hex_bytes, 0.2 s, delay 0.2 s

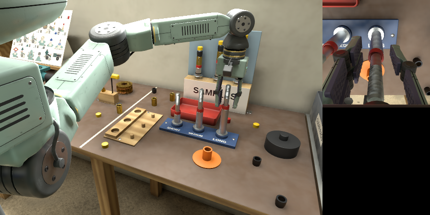R 215 333 675, 0 100 0, 90 0 -44, 42. Base. Camera 1236, 0 47 88, 100 1 0

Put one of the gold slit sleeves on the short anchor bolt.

85E5F17AE800800800A74800800800
